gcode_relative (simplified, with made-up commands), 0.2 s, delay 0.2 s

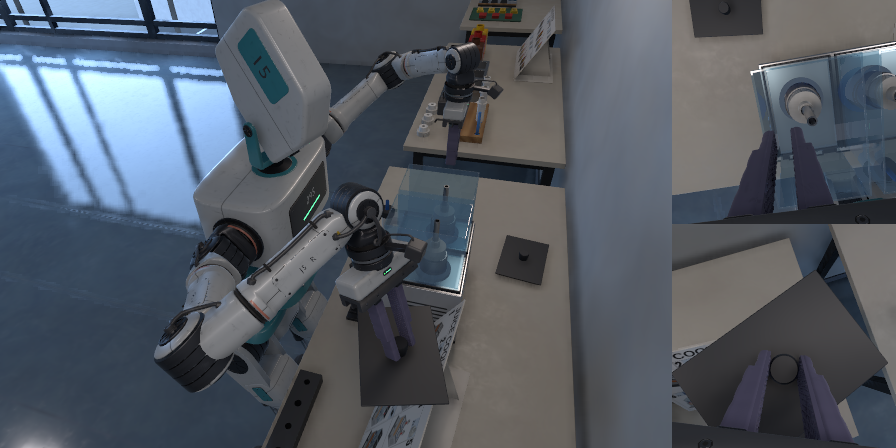R 433 -315 1152, 30 -15 -94, -43 -90 1, 29. L 420 299 1141, 0 0 -100, 0 -100 0, 16. Base. Camera 535 -789 1809, -30 71 -63, 94 34 -6

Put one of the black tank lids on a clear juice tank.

T1 G91 G1 X13.3 Y47.8 Z0.2 A-0.4 B-0.2 C8.0 S0.0
